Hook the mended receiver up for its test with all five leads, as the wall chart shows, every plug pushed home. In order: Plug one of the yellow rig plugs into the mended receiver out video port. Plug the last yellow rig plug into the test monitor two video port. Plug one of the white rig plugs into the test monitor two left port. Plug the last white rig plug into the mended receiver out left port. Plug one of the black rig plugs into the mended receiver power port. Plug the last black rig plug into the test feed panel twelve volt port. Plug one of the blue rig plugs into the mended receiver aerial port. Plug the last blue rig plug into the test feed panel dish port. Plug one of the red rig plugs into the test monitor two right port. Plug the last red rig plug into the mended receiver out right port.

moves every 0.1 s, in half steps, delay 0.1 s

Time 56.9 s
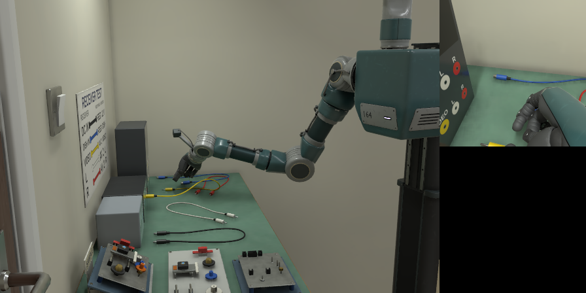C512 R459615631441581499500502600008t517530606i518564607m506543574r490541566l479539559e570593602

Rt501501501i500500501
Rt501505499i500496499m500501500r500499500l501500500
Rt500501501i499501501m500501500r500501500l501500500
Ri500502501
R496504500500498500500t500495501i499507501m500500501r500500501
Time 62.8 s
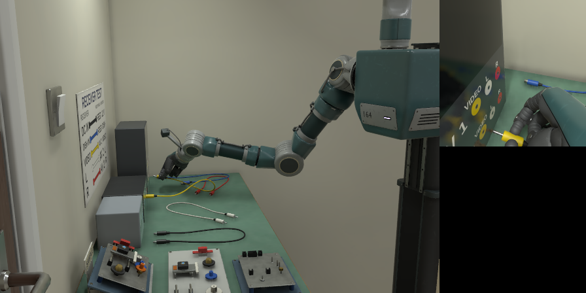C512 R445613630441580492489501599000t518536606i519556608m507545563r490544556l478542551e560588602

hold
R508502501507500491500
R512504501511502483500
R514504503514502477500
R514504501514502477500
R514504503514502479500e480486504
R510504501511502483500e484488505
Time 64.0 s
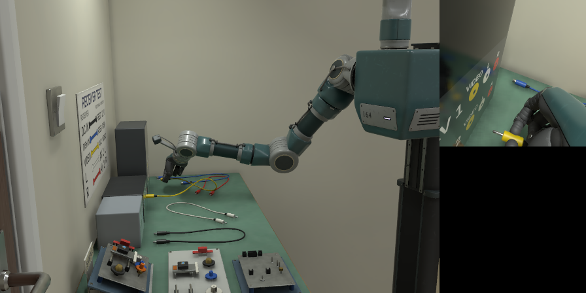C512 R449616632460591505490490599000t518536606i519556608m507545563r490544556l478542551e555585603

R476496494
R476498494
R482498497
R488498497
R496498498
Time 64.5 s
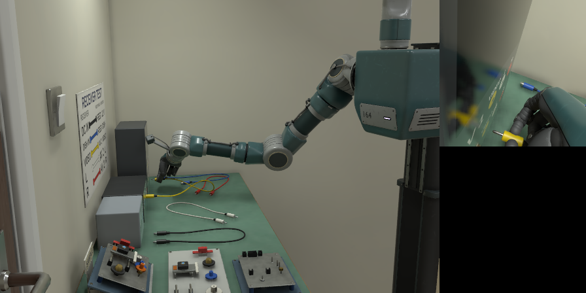C512 R443615631460592505491491599000t518536606i519556608m507545563r490544556l478542551e549582600

hold
R502498498
hold
hold
R504498500498500502500
R504500500498498504500
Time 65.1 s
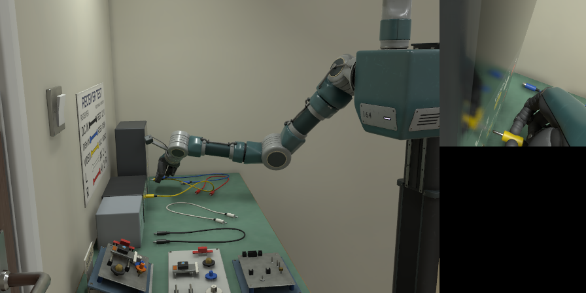C512 R443615631460591505491491599000t518536606i519556608m507545563r490544556l478542551e549582600

R502500500498498502500
R496498498
R492496497
R492498497
R492498497
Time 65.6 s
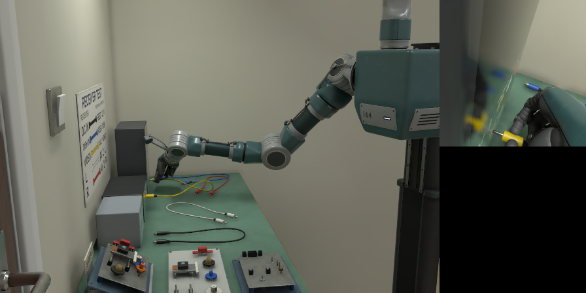C512 R441616631459591503490492599000t518536606i519556608m507545563r490544556l478542551e548581600

R492496497
R490496495
R486498495t502515492i503486491
R484498495t503517490i504484489
R486498495t503519488i504481487
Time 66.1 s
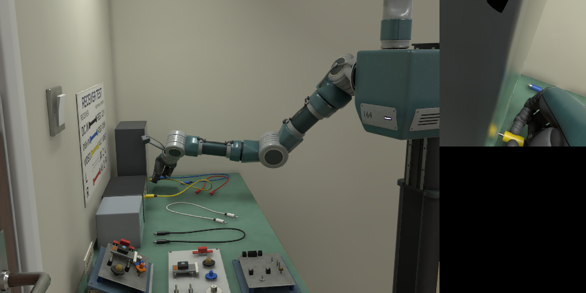C512 R439616630459591504490492599000t517536605i519556608m507545563r490544556l478542551e545579599

R484496495t504521486i505479485
R482496495t505524484i506477482
Rt506524483i506476481
Rt506524484i506476480
hold
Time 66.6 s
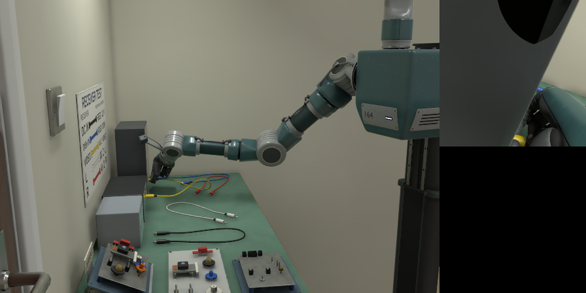C512 R437616630459591504490492599000t516537605i518556609m507545563r490544556l478542551e544578598

hold
R498498498t503515491i503484489
R502498500t501503499i501497499
R504498500t500499500i500501500
R504498498t499498500
R510498499t499498500i499502500
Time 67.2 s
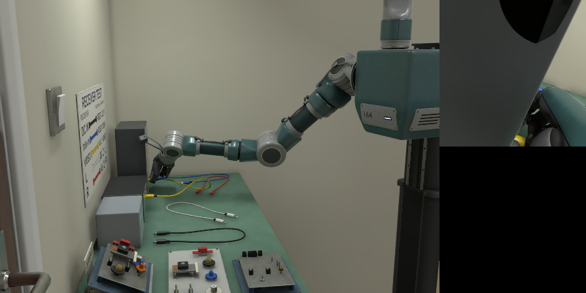C512 R438615630459591504490492599001t516536605i519558609m507545563r490544556l478542551e544579598

R518498499t500497501i499502500
R524500500t500496500i499504500
R524498498t500498499
R524498498t501500499i500503499m500500502r500499501l500499501
R522498500t501501501m500499506r500500503
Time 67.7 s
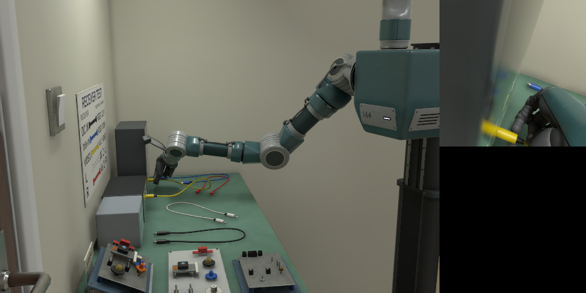C512 R441616630459591503490492599007t515531605i518562609m507545563r490544556l478542551e549582600

Rt502500501r500499505l501498505
R506498498m500500506r500498507l501499504
Rt501500501m500500506l501499506
Rr500499502
Rr500500502l500499504
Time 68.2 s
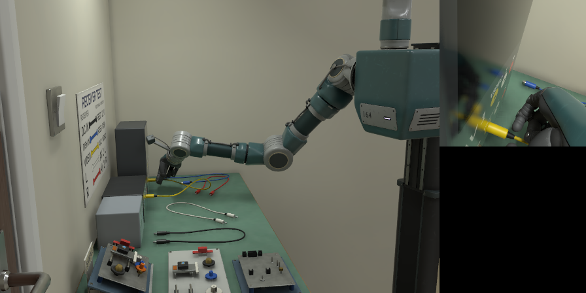C512 R444616630459591503490492599007t517532606i518563608m507544571r490541563l478540556e550583600

R502498500t500505500i500495500r500499503
R498498500m500500501
Ri500495500
R500498498i501495500l501500500
R502498498i501495500
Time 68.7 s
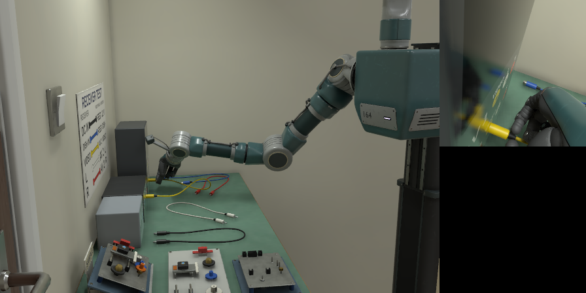C512 R443616630459591503490492599000t517536606i518559608m507544574r490540566l478539560e550583600

R500498498t500501500i500499500
R498498498t501502500i500501499
R496498496t500503500
R494496496t501502498i501496498
R492496497t501508494i502488494m500500497r500500497l500500498
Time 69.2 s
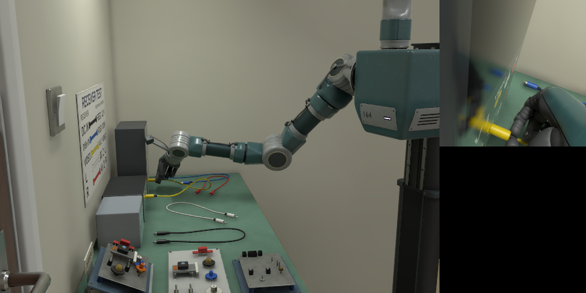C512 R442616630459591503490492599000t517538607i519558608m507544574r490540566l479539560e549582599

R490496497t503515490i504482490l500500497
R488496495t503518488i504481488m500500497r500500497l501500497
R487496493i504482488m500500497r500500497l501501497
R485496493m500500497r500500497
R483496493m500500497r500500497l500500498
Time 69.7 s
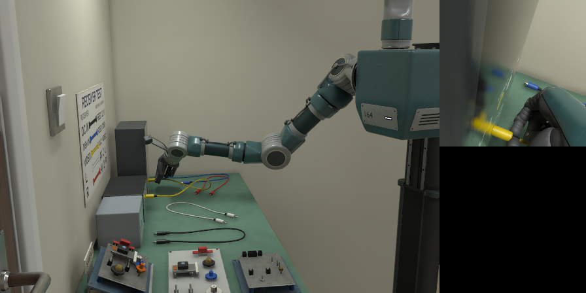C512 R442616630460591504491492599000t516538606i518556608m507544571r490540563l479539556e548581599

Rm500500497r500500497l500500498
hold
Rm500500497r500501497l500501498
hold
R487496493t504514492i503485491
R494498498t501505498i501495498m500500501r500499501
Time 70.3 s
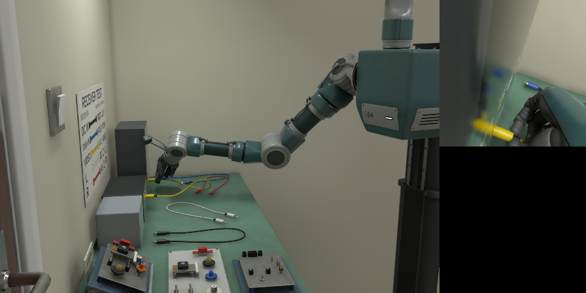C512 R442616630459591504491492599000t515538606i518556608m507544565r491541558l479540552e547581599

R504498500t500499500i500501500l500499501
R504498500t500498500
R502498498t500497500i500502500m500500501
R504492496t500497500i500502500
R508484495t500495501i499505500m500500502r500500501l500500501
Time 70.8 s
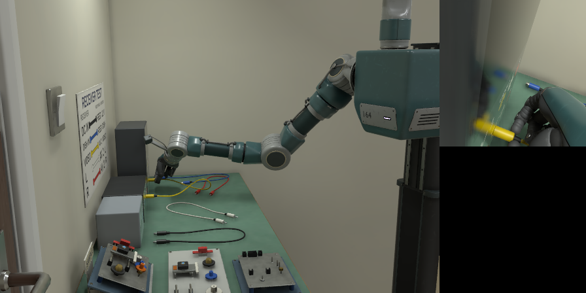C512 R441615630459591503490492599002t515535606i518559609m507544567r491540559l479539553e548582599

R512474497t501497500i499504499m500500504r500500503l500500502
R514466495500498500500t502498500m500500505
R515470489500488502500t502499500i500500499m499500505l500500502e516504519
R514478479500478502500i500499500r500500502e528508526
R517484469498464504500l500500502
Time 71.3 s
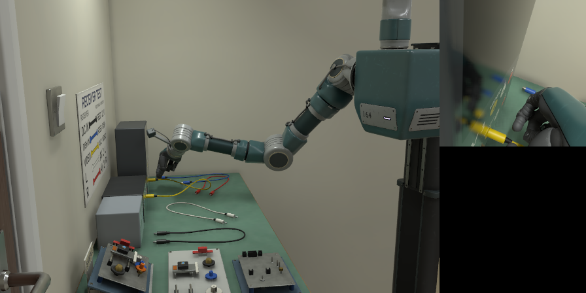C512 R444609628458591500483492598006t517532606i518563608m506544573r491540562l478539556e553583603

R519482457496456504500m500500501r500500502
R526480450496448504500m500500501r499500502l500500502
R529480444496444504500
R531480440496444504500m500500501r500500502l500500502
R533482438496444504500e546494550
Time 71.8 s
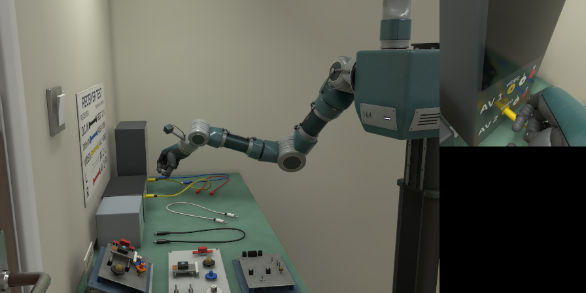C512 R450605615460589480443493582006t517532606i518563608m506543574r490539565l478539558e565586612

R535482437494444504500r500501501l501500501
R539484435492442501500
R542486433492442501500
R544488433494444502500
R546490433494444502500
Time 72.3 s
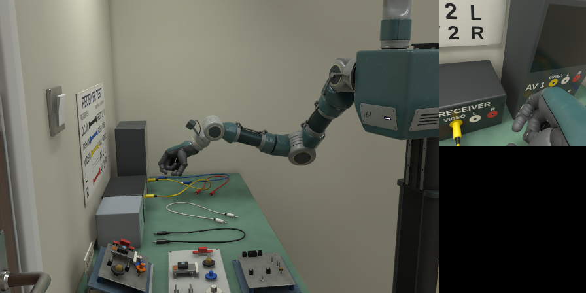C512 R459601600471587461414494550006t517532606i518563608m506543574r490540566l479539559e573584621

R546492433492442499500
R548494434492442499500
R549496434492444497500
R551500434492444497500
R549504436492442497500
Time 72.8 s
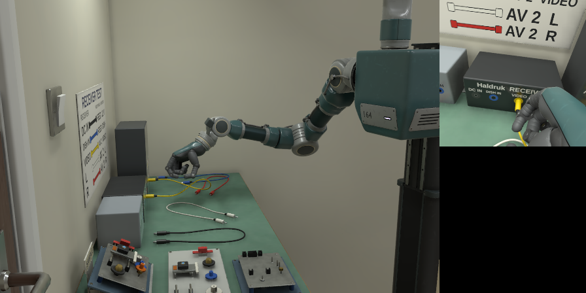C512 R472600581496584446400495500006t517532606i518563608m506543574r490540566l479539559e577577631

R547510436494442496500
R545512437494444496500
R545516437494444496500
R547520442494444496500
R547524446494444496500
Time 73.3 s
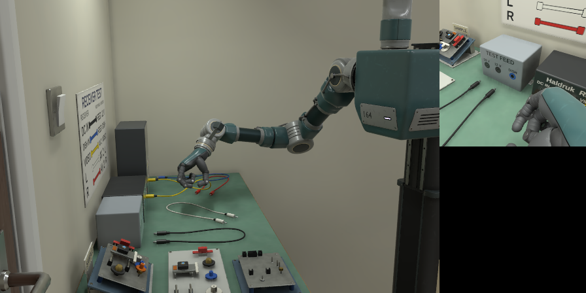C512 R485603565525582448412497453006t517532606i518563608m506543574r490540566l479539559e571576629

R546530450496446494500
R542534457496450496500
R535538467498458496500
R526542478498472496500
R517540485500482498500
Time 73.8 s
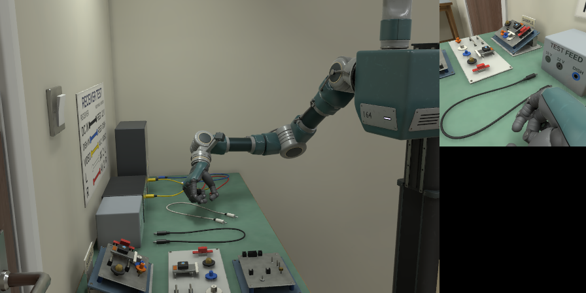C512 R494612556546579460436498423006t517532606i518563608m506543574r490540566l479539559e563579622

R511526493
hold
R502500500500500500500
hold
hold
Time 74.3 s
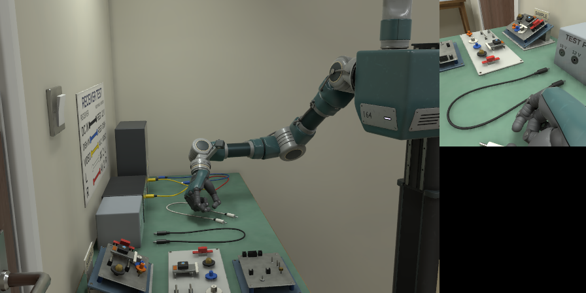C512 R495616555548579462440498420006t517532606i518563608m506543574r490540566l479539559e563579620

R510510495t501497500i500503500
R521522490502502500500
R525532488t500497500
R521532490504502500500
R513528493
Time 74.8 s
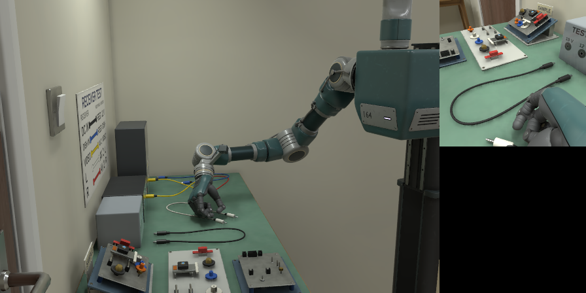C512 R499621553547580462439499421011t517529606i518566608m506543574r490540566l479539559e566581620

R508522495
R504512498
hold
R502504500500500498500
Rl500500501
Rr500500501
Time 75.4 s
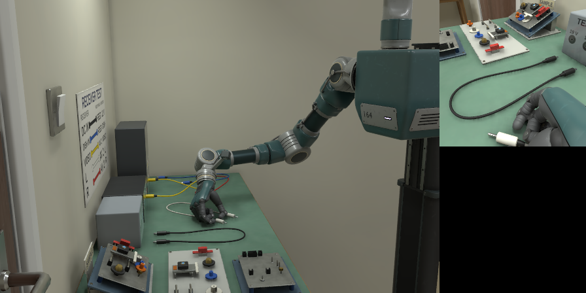C512 R499624553547580463438499421011t517528606i518566608m506543574r490540566l479539559e566582619

R504502498
Rl499500501
hold
Rt500505500i500495500
hold
Ri500495500
Ri501495500
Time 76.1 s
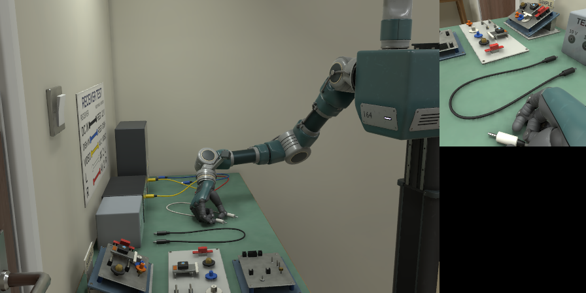C512 R499624553547580462438499421005t517532606i518562608m506543574r490540566l478539560e567582619

Rt500501500i501495500l501500500
Rt500501500i500495500
Rt500503500i500495500
Rt500498500i500495499
Rt501503498i501495497r500500499
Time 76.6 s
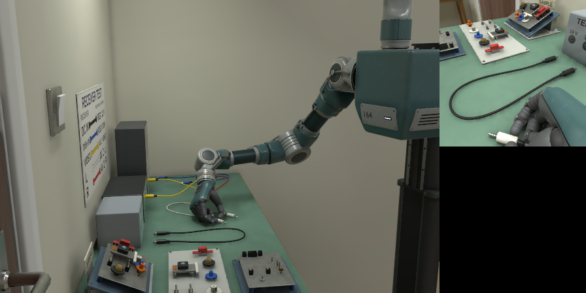C512 R499624553547580463438499421001t517534606i518556609m506543574r490540566l479539559e567582619

Rt501505498i501495497m500500498r500500498l500500499
Rt501507498i501495497r500500497l500500498
Rt500507497i501494496m500500497
Ri501493496r500501498l500501498
Rt501508496m500500498r500501498
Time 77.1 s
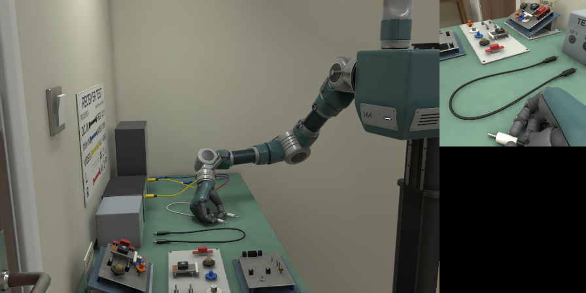C512 R499624553547580463438499421001t518534607i519555608m506543572r490540564l479539558e566582619

Rt501509496i502492495
hold
Rt501510495i502491494m500500499r500500499l500500499
Rt501511495i502490494
hold
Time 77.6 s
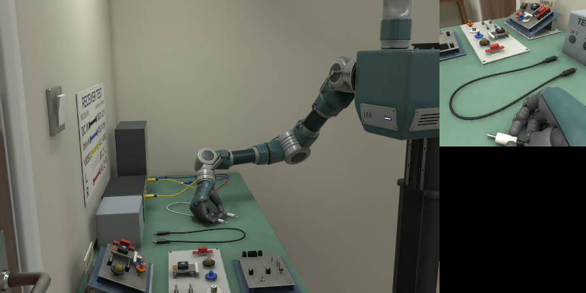C512 R499624553547580463439499421000t518534607i521555608m506543570r490541562l479540556e566582619

Rt501512494i500489493m500500499r500500499l500500499
hold
Rt502513493i495490494m500500499r500501499
R502492502500502500500i498487492
R502474504502504500500t502514492i500486491m500500499r499501499
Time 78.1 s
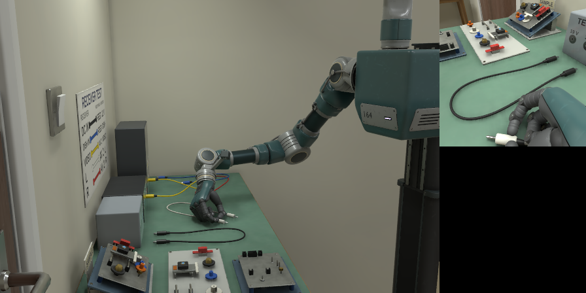C512 R499624553547580462438500421000t517535606i522555609m506543569r490541561l479540555e567582619

R501454512502512498500t502515492i499485490l500500499
R500440520504522496500t503515491i501484489m500501498r500500498
R502436530506532495500t503514492i503485490m500500497r500501497l500501498
R501434536507538493500m500500497l501501498
R498440544507542493500m500500497r500501498l500501498
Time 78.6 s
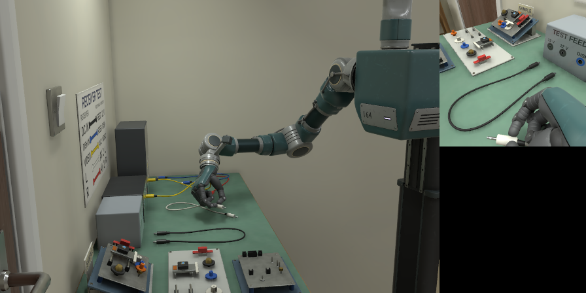C512 R499610559542579456424505436000t516535607i519556610m506544565r490542558l478541553e572577629

R496448550507544491500m500501498r500501498l500501498
R494456554507546491500m500501498
R491460559505546488500
R489466563505546488500
R487472565503544488500
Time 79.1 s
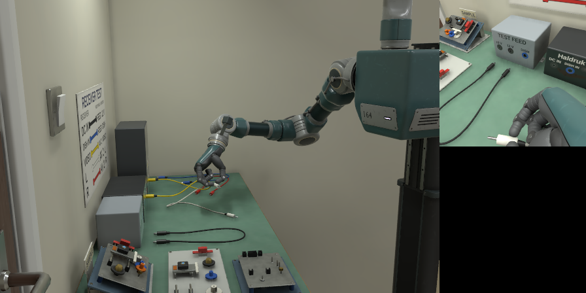C512 R497600571531578446407514466000t516535607i519556610m506545563r490543556l478542551e579570637

R487478567503544490500
R484478569503546490500
R484482569503546488500
R482486569501546488500
R478490568499546488500t503515492i503485489
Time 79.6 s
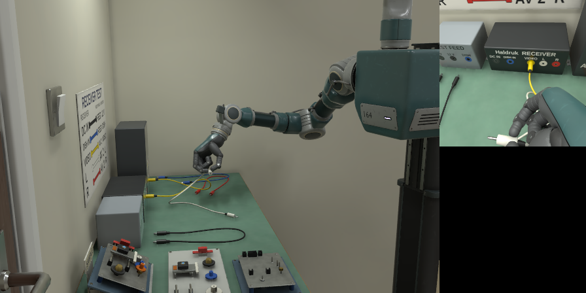C512 R492594590515577437404525508000t516535607i519556610m506545563r490543556l478542551e587566643

R478494568499546488500t503514492i503486490
R476496568497544488500
R475500566497544490500
R473502566497546490500
R471506564497546490500
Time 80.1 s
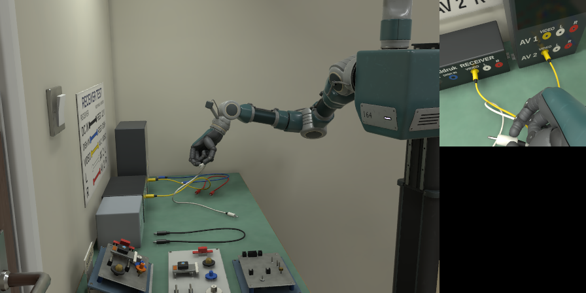C512 R484594607497574432417536543001t516535607i518556610m506545563r490543556l478542551e588566643

R469506564495546492500
R467508564495546492500
R467510562493546491500
R465514557493546491500
R464516553493546493500
